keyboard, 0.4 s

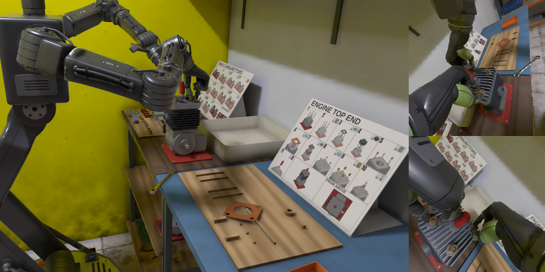R -24 319 1264, 2 100 9, 70 -7 71, 1, tips 16 36 124, 16 59 125, 6 44 70, -10 40 62, -21 40 55. L -115 318 1307, 9 99 -12, -85 14 50, 0, tips 14 -36 124, 17 -59 126, 6 -44 69, -10 -40 61, -21 -40 55. Base. Camera 559, 2 35 94, 100 -4 0

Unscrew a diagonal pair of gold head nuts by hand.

R> f1 w1 q26 x1 middle 0 0 -3 ring 0 1 -4 little -1 0 -1 L> f1 i1 q27 j3 x1 thumb 1 1 0 middle 0 0 -3 ring 0 -1 -3 little 0 -1 -2
